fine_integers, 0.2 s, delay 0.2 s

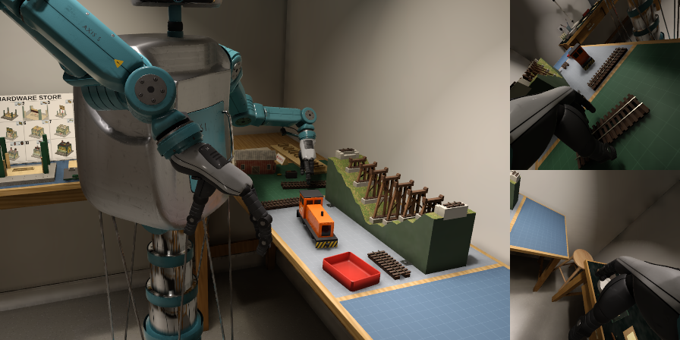R 372 -429 307, 0 0 -100, 100 0 0, 96, tips 15 -12 123, 21 106 124, 4 106 125. L 214 604 42, -2 4 -100, -51 86 5, 50, tips 15 -2 125, 15 -91 126, 6 -43 74. Base. Camera 626 -967 608, -34 88 -32, 93 37 2
37177,-42858,30731,22210,22214,4,9600,1503,-1201,12308,2121,10563,12425,405,10632,12533,21422,60416,4194,8236,-30272,-743,5013,1520,-196,12454,1499,-9091,12572,619,-4326,7417,0,0,0

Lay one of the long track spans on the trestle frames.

37177,-42855,30731,22209,22214,6,9600,1500,-1198,12309,2123,10560,12426,403,10630,12534,21468,60443,2313,8242,-30270,-736,4303,1529,-761,12454,1502,-8651,12571,620,-4327,7428,-1,16,1
